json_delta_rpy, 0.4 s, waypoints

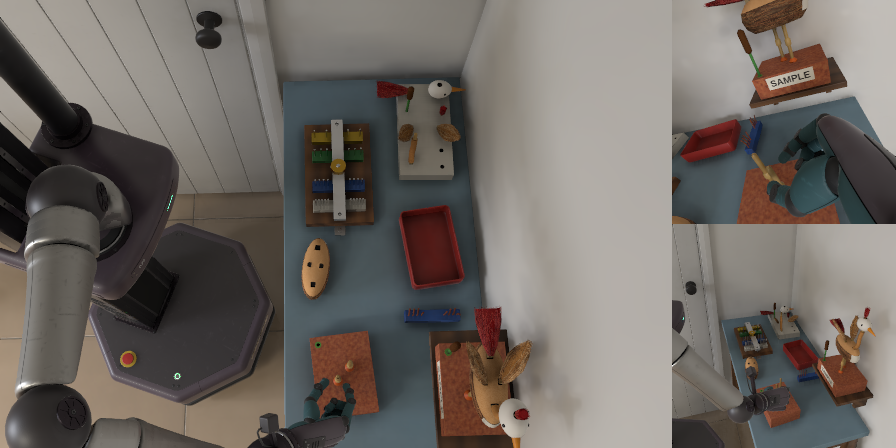R 538 -116 946, -8 81 -58, 99 10 0, 13, tips 15 27 124, 15 66 125, 6 44 74, -10 41 66, -21 39 60. Base. Camera 569 -197 2178, -10 29 -95, 95 32 0

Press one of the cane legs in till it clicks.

{"arm": {"position": {"x": -0.4, "y": -5.2, "z": 31.9}, "index": {"index_x": 0.1, "index_y": 0.2, "index_z": 0.3}, "middle": {"middle_x": -0.1, "middle_y": -0.4, "middle_z": 0.4}, "ring": {"ring_x": 0.0, "ring_y": -0.1, "ring_z": -0.7}, "little": {"little_x": 0.2, "little_y": 0.0, "little_z": 0.1}}}
